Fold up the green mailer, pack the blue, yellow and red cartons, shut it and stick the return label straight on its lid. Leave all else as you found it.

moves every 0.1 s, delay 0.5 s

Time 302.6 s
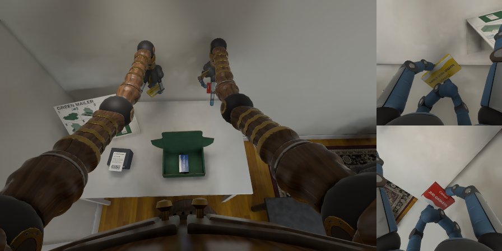C561 R540722446500600500507500600107t500348651i536500681m500475613r465500680e545632342 L453722442500600500432500427106t500651652i533501681m500525613r468499680e444631338

R503499486 L499497486500499500500
R505499476 L498496476501499500500
R506500470 L497496471501499500500
R506498471 L496495472501498500500
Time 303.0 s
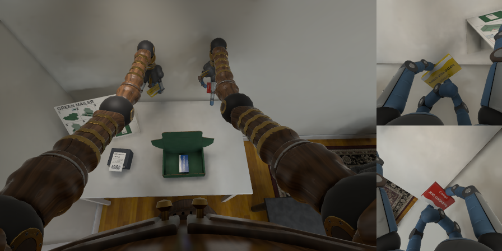C561 R540722446500600500507500600107t500348651i536500681m500475613r465500680e545632341 L453722441500600500432500427106t500651652i533501681m500525613r468499680e444631338

R506500469 L496496470501498500500
R508502463 L496497463501498500500
R510503455 L495496456502498500500
R512502448 L494495448502498500500
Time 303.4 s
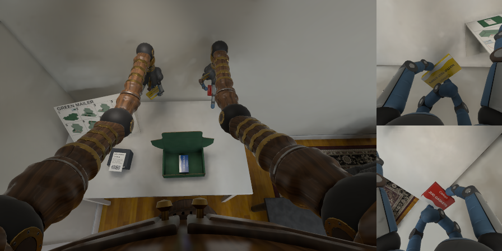C561 R541722438500600501507499600107t500348651i536500681m500475613r465500680e544643332 L453721434500600501433501426106t500651652i533501681m500525613r468499680e442642328

R513502441499499500500 L494494442502498500500
R514502437499498500500 L493494439502497500500
R514503437499497500500 L494494438502497500500
R515503438499497500500 L494495438501497500500
